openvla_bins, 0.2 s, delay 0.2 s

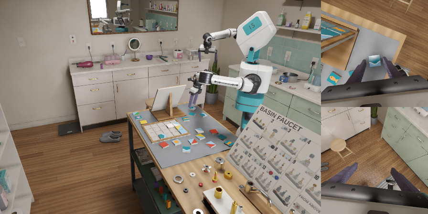R 430 -421 1994, 18 57 80, 93 18 -33, 128. L 265 -23 1832, -15 83 53, 60 -35 71, 64. Base. Camera 850, 1 -89 -45

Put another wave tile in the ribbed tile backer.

128 128 128 128 128 128 255 128 134 131 128 128 128 128 128 128 128
